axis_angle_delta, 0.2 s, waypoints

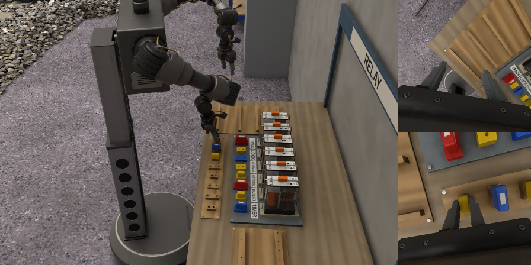R 351 19 33, 31 -7 -95, -21 -98 0, 19. L 454 291 267, 9 4 -99, 38 -93 0, 71. Base. Camera 102 -1559 1255, 8 80 -60, 99 -12 -3

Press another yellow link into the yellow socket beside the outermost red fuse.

right position: 0.0 0.0 -0.1; gripper: 0.8
left position: 0.0 0.0 0.0
base: 0.0 0.0 0.0
